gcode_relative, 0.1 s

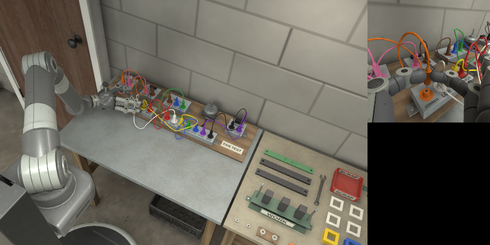R 722 151 99, 81 -56 -17, -57 -82 0, 5, tips 0 -16 158, 30 102 174, 0 12 160, -30 94 176. Base. Camera -219 -559 1289, 59 25 -77, 46 -89 6

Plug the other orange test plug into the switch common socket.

G91 G1 X0.7 Y0.5 Z-1.8 A0.0 B0.0 C0.0 S0.0
